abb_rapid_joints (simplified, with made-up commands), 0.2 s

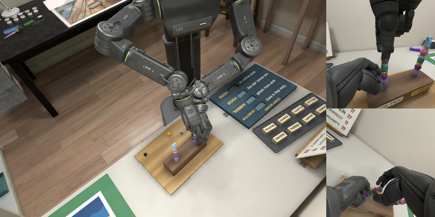R joints 107 36 -123 95 68 -43 61, 606 -146 166, -2 -1 -100, 98 21 -2, 21, tips 12 23 104, 20 56 105, 5 57 105, -8 34 52, -18 33 47. L joints 62 0 -89 71 7 -61 134, 607 -145 81, 36 -57 -74, -88 -48 -5, 11, tips 13 -27 105, 20 -51 105, 5 -50 104, -9 -36 47, -18 -35 43. Torso joints 718. Base. Camera 1081 -287 906, -64 5 -77, 23 97 -13
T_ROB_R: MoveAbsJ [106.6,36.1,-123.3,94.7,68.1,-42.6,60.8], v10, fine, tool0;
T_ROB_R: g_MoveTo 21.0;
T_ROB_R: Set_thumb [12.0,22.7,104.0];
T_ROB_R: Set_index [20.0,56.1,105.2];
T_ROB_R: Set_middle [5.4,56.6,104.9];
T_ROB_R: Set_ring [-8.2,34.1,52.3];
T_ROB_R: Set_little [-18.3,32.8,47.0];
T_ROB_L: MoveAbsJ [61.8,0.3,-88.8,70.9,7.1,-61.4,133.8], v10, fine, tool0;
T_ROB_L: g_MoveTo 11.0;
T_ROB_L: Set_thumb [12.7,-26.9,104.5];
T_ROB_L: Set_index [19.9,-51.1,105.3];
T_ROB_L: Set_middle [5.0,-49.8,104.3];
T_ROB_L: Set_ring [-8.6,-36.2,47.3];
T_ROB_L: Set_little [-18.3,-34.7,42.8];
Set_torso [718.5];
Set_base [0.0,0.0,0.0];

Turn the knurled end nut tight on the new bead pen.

T_ROB_R: MoveAbsJ [101.3,40.4,-116.8,87.7,96.1,-34.2,5.9], v150, fine, tool0;
T_ROB_R: g_MoveTo 21.6;
T_ROB_R: Set_thumb [12.2,22.8,104.0];
T_ROB_R: Set_index [20.0,56.3,105.2];
T_ROB_R: Set_middle [5.5,57.1,104.9];
T_ROB_R: Set_ring [-8.2,34.1,54.3];
T_ROB_R: Set_little [-18.2,32.7,47.9];
T_ROB_L: MoveAbsJ [61.7,0.2,-88.8,70.8,7.1,-61.2,133.8], v10, fine, tool0;
T_ROB_L: g_MoveTo 0.0;
T_ROB_L: Set_thumb [14.4,-38.9,101.1];
T_ROB_L: Set_index [18.7,-44.1,103.1];
T_ROB_L: Set_middle [4.9,-46.0,102.8];
T_ROB_L: Set_ring [-8.8,-36.4,47.2];
T_ROB_L: Set_little [-17.9,-34.7,42.7];
